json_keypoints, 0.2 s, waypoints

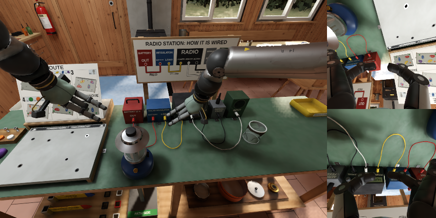R 597 -169 171, 29 10 -95, -18 98 5, 24, tips 0 -22 129, 23 103 129, 0 20 131, -23 100 131. L 566 272 278, 32 -12 -94, 36 93 1, 24, tips 0 22 129, 23 -101 131, 0 -20 131, -23 -103 129. Base. Camera 140 -7 613, 77 -7 -64, -9 -100 0
{"right": {"points": [562.2, -181.1, 285.5, 601.4, -191.0, 170.4, 593.4, -147.3, 172.5], "thumb": [0.0, -22.1, 128.8], "index": [23.0, 102.7, 129.0], "middle": [0.0, 20.0, 130.8], "ring": [-23.0, 100.3, 131.3]}, "left": {"points": [528.3, 285.4, 390.5, 574.3, 292.3, 277.7, 558.5, 250.9, 277.4], "thumb": [0.0, 21.9, 128.7], "index": [23.0, -100.5, 131.1], "middle": [0.0, -20.1, 130.7], "ring": [-23.0, -102.6, 129.2]}, "base": [0.0, 0.0, 0.000]}

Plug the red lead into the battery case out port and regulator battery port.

{"right": {"points": [527.6, -214.1, 293.0, 569.5, -226.5, 179.0, 561.4, -182.4, 180.1], "thumb": [0.0, -22.8, 129.6], "index": [23.0, 102.5, 129.1], "middle": [0.0, 20.2, 130.9], "ring": [-23.0, 103.3, 128.3]}, "left": {"points": [529.5, 286.9, 390.8, 574.4, 293.1, 277.5, 558.9, 251.3, 277.8], "thumb": [0.0, 21.7, 128.6], "index": [23.0, -102.7, 129.1], "middle": [0.0, -20.1, 130.8], "ring": [-23.0, -102.0, 130.0]}, "base": [0.4, 0.1, 0.000]}
